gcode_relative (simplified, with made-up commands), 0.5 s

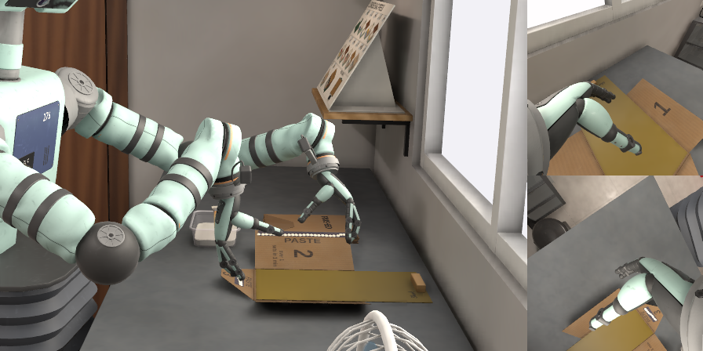R 521 -46 139, 73 23 -64, -61 -19 -77, 81, tips 13 -10 103, 18 89 104, 3 90 105. L 615 194 120, -29 -51 -81, -96 10 28, 81, tips 13 11 103, 17 -87 105, 4 -89 105. Base. Camera 743 -1439 606, -15 96 -23, 99 16 3

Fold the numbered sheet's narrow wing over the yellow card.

T1 G91 G1 X0.3 Y2.2 Z0.0 A-0.3 B0.0 C0.0 S80.6
T2 G91 G1 X0.4 Y2.1 Z-0.7 A-0.3 B0.0 C0.0 S80.6
M100 (base) 6.1 61.3 -0.6
